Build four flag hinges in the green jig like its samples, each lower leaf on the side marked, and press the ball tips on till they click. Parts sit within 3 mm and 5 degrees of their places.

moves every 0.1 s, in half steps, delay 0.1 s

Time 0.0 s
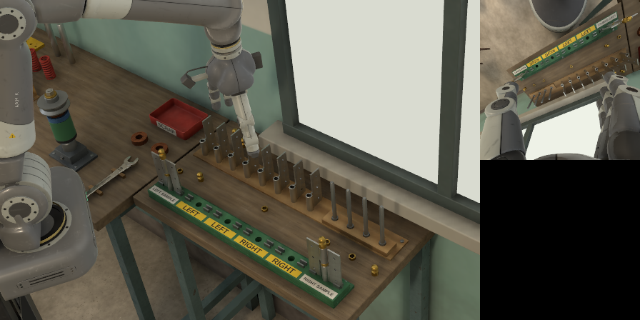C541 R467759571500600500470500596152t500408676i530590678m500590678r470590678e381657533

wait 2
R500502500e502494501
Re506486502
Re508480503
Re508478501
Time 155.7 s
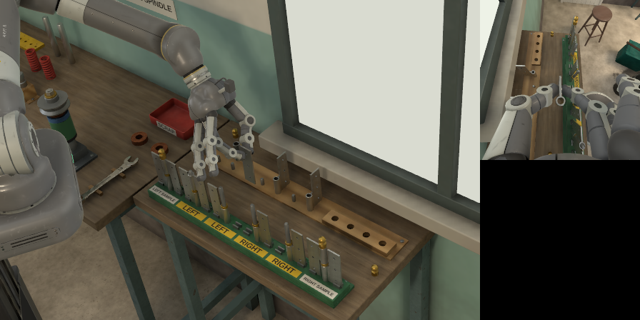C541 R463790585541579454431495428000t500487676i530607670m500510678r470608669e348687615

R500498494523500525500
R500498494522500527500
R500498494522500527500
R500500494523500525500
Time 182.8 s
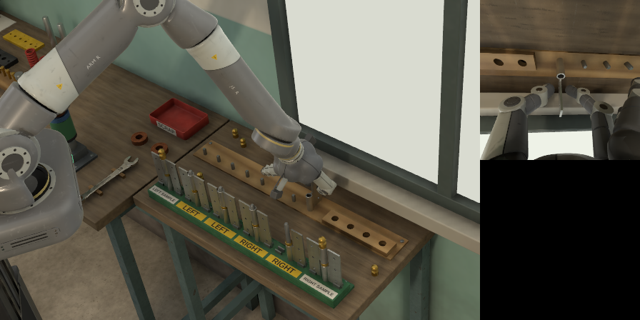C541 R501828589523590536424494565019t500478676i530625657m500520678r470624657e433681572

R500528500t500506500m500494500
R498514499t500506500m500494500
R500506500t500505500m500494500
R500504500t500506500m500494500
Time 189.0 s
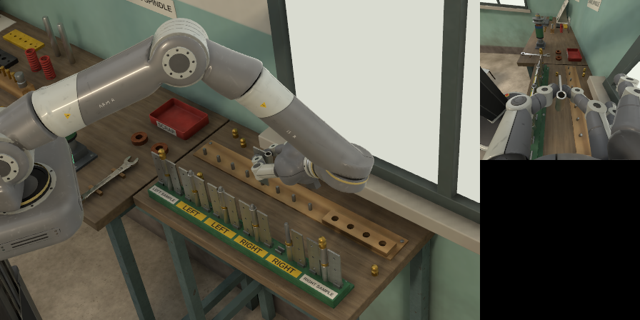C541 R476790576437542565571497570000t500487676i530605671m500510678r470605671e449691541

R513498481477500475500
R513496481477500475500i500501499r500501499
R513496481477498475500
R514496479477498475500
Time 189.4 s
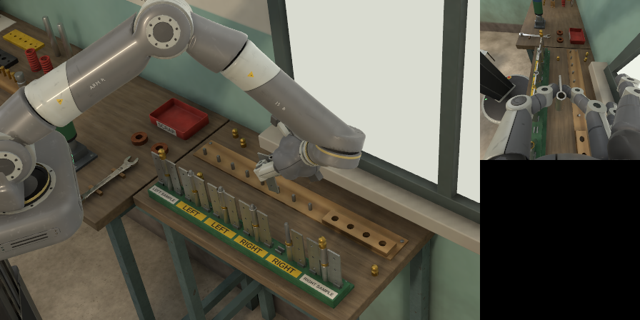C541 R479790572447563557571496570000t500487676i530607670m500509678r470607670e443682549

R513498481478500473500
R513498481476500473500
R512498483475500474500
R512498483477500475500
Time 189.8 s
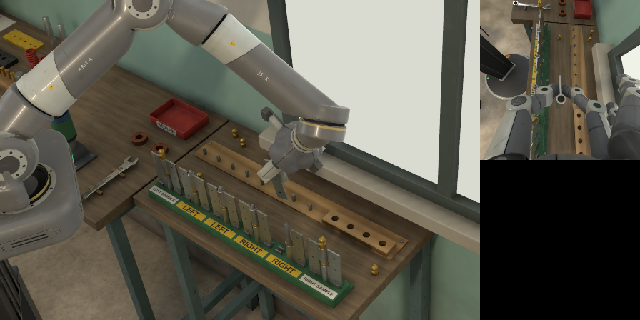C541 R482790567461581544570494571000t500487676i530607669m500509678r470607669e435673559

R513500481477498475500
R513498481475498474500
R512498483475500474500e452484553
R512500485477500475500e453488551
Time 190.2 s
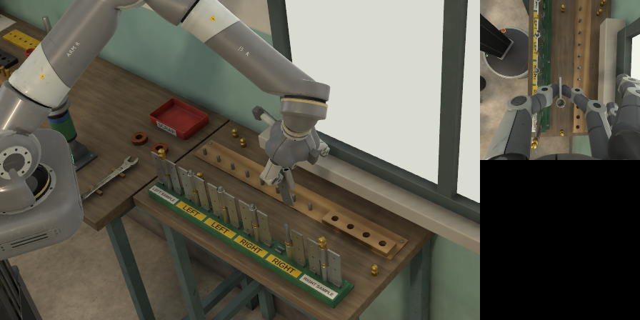C541 R486790563478593529568494573000t500487676i530607669m500509678r470607669e425668569

R510500484480500478500e458492543
R509500486481500481500e462494536
R506502489484500484500e471498530
R505502493489500488500
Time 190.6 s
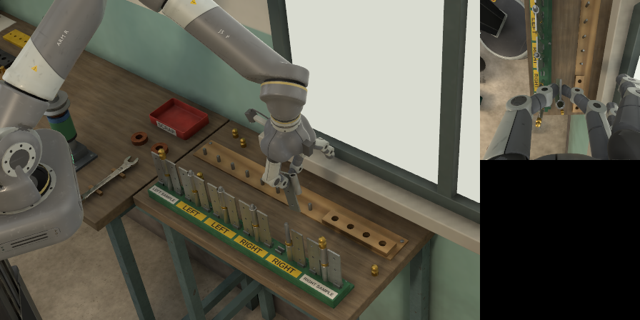C541 R489790559494599514567493574000t500487676i530607669m500509678r470607669e416666578

R504500495493500491500
R504498495496500494500
hold
R498500499498500499500
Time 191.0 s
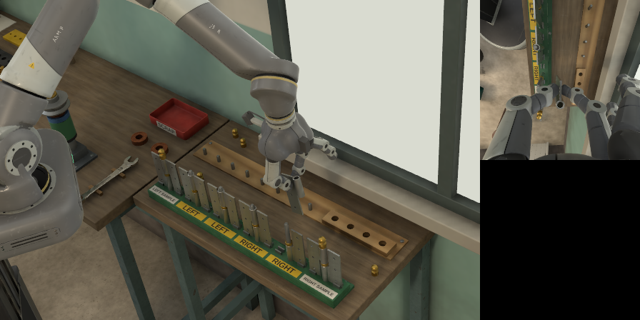C541 R490790557502600508567493574000t500487676i530607669m500509678r470607669e413666581

hold
Ri500501500m500495498r500501500
hold
hold
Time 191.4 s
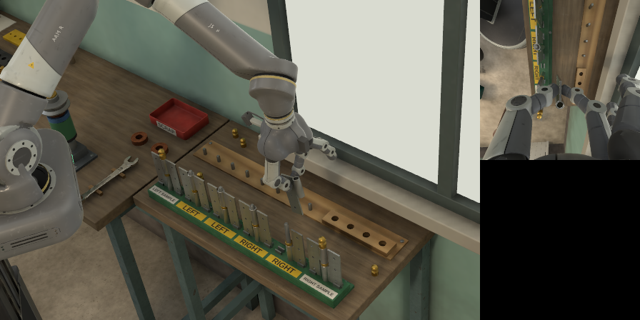C541 R490791557502600507567493574000t500487676i530608669m500509678r470608669e412666582

Rt500509496i500501499m500487494r500501499
Rt500516492i500499500m500476487r500499500
Rt500523488i500495503m500466480r500495503
Ri500493504r500494504
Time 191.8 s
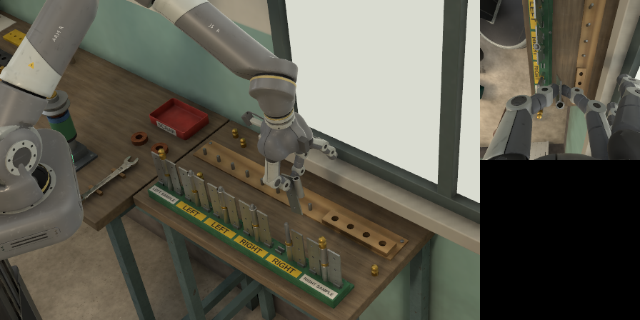C541 R490791557502600507567493574000t500487675i530608669m500509678r470608669e412666582

Ri500493504r500494504
Ri500492504r500492504
Ri500493503r500493504
hold
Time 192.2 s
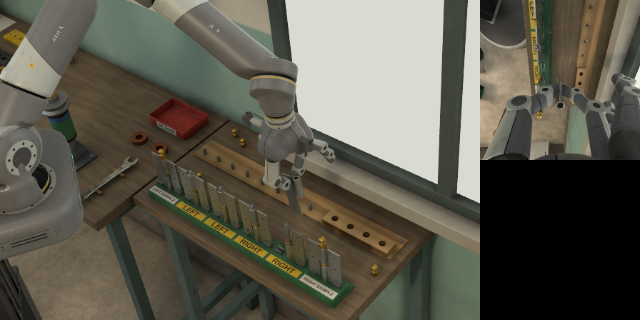C541 R490791557502600507567493574000t500488675i530600673m500508677r470601673e412666582

R499498497
R491488489505500504500i500498501r500498501
R479480474510500508500
R469494455515500512500
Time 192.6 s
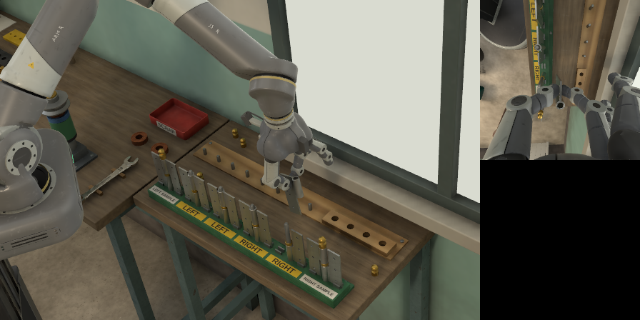C541 R489790556501600509567493574000t500488675i530595675m500508677r470596676e413665581

R461516446520500515500
R474534459517502512500
R490542480510502508500
R494536494505500504500
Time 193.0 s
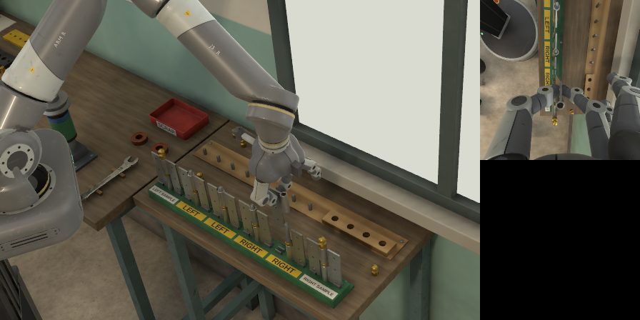C541 R482792547492597521568490573000t500488675i530594676m500508677r470595676e420663571

R498522499
R500508500
hold
R500500500
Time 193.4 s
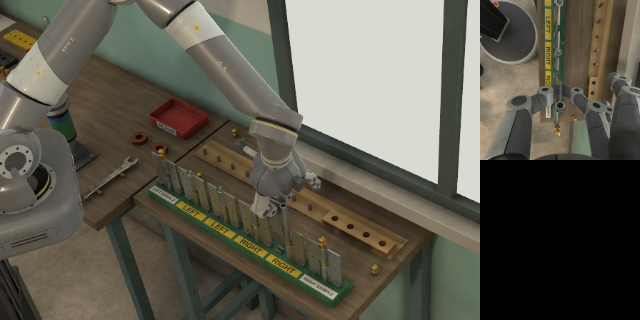C541 R481798546490597523568489572000t500488675i530594676m500508677r470595676e424667569

hold
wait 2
R500500500
R499504502
R499508502
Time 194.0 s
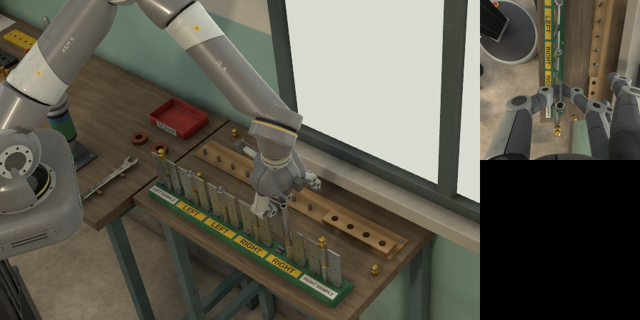C541 R481798546490597523568489572000t500488675i530594676m500508677r470595676e424667570

R500510500
R501508498
R500508500
R500508500
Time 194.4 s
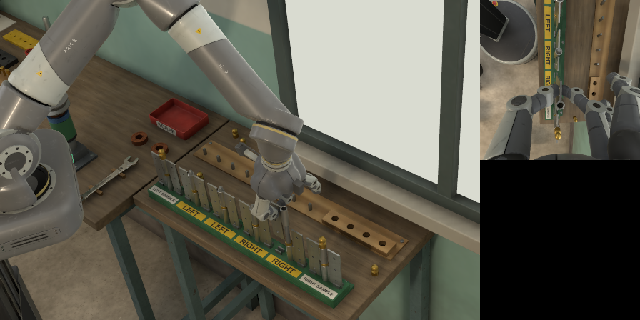C541 R481800546490597523568490572000t500488675i530594676m500508677r470595676e425668570

R500508500
R498506499
hold
hold
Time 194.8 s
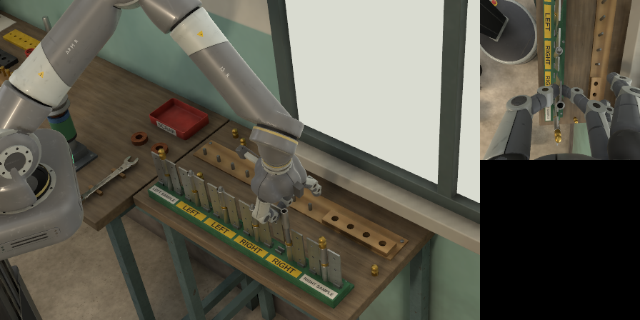C541 R481802546490597523568489572000t500488675i530594676m500508677r470595676e426669570

hold
R500516500
R500532500
R502538501
R502534501500500500500
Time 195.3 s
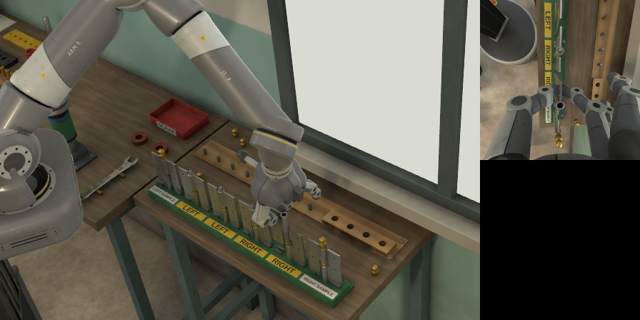C541 R481806547490597523568490572000t500488675i530594676m500508677r470595676e428672570

R498528499
R498520499
R500514500
R500510500t500516492m500475487r500499500
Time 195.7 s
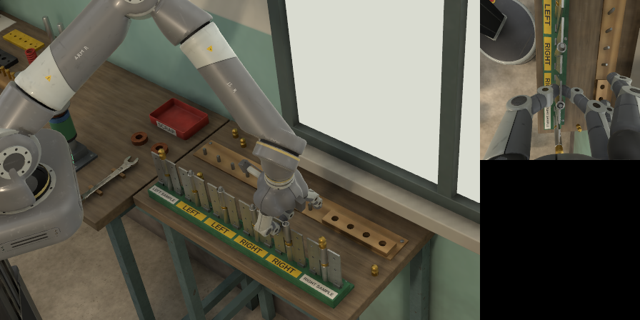C541 R481813547490597523568490572000t500488675i530594676m500508677r470595676e431676570

R501506498t500506498m500491497
R500504500t500499500m500501500r500501500
Rt500498500m500502500r500501500
R498500499t500497499m500503499
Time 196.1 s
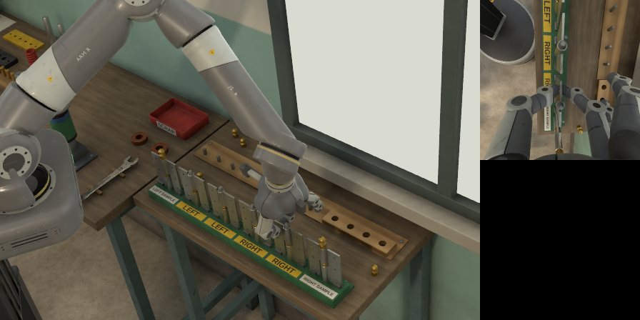C541 R481814546490597523568490572000t500487676i530594676m500509678r470595676e431677570

Rt500496499m500503499
Rt500490500i500514493m500510500r500514492
Rt500493501i500520489m500508501r500521487
Rr500520487
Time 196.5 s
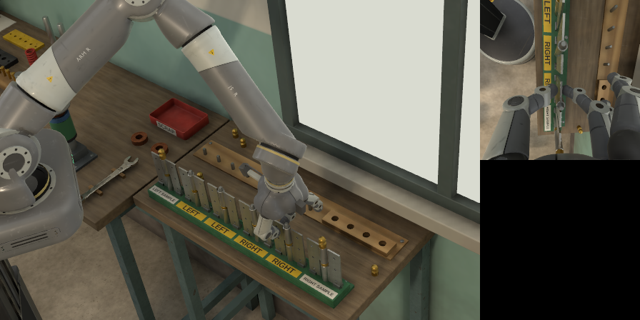C541 R481814546490597523568490572009t500482675i530597675m500514677r470598675e431677570

R500496500t500496500i500515490m500505500r500516489
R500480500t500495500i500511492m500505500r500510492
R502460501i500509493r500506495
R511440498i500505495r500503497
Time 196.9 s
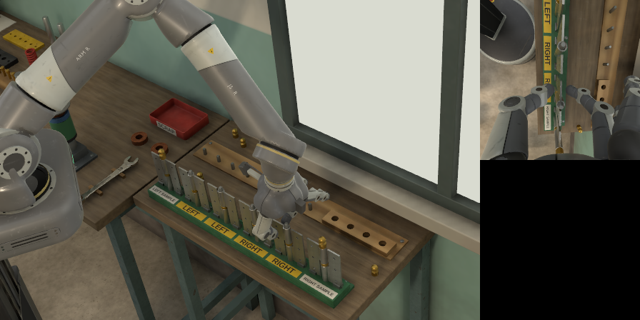C541 R481813546490597523568490572023t500476675i530619662m500522678r470621660e431676570

R526430492498500499500i500503497r500502498
R552438484494500498500
R573456479493500495500
R585478474493500495500
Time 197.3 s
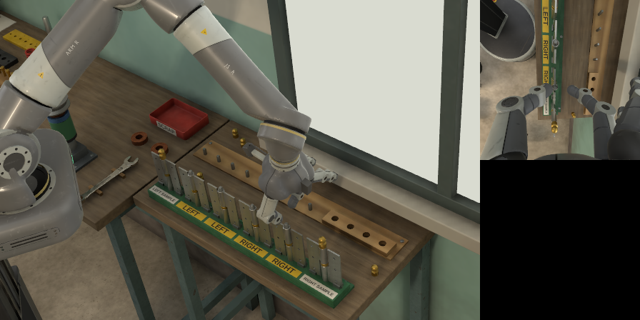C541 R488799545492597521568490573027t500474676i530624657m500524678r470624657e427670569

R591492474492500493500
R589508474492500493500
R586522477492500493500
R582538477493500491500
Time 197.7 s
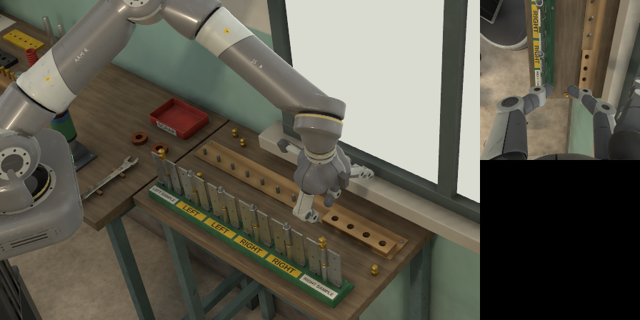C541 R507796539495599515568492573027t500474676i530624657m500524678r470624657e434677565

R575552479493500491500
R563566482493500491500
R553576487493500491500
R537582492494500492500
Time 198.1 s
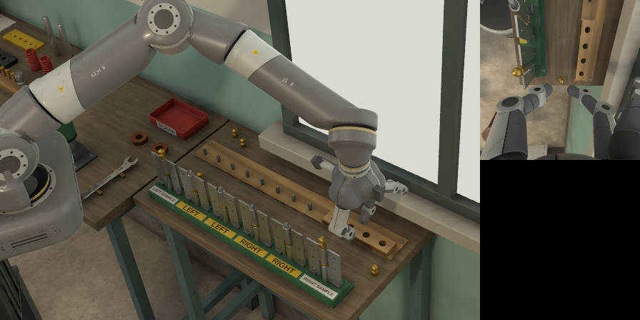C541 R524807534500600509567493574027t500474676i530624657m500524678r470624657e444692562

R523580495496500494500
R511568498496500494500
R504556499
R500538500
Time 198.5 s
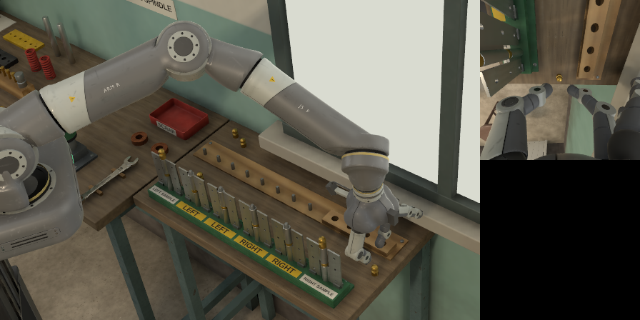C541 R530824532503600505567494574027t500474676i530624657m500524678r470624657e448706560

R498522499
hold
R500502500
hold
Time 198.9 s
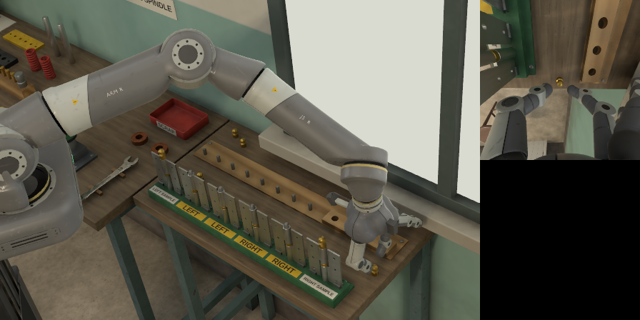C541 R530830532504600505567493574027t500474676i530624657m500524678r470624657e449710560

hold
hold
R500512500
R500526500
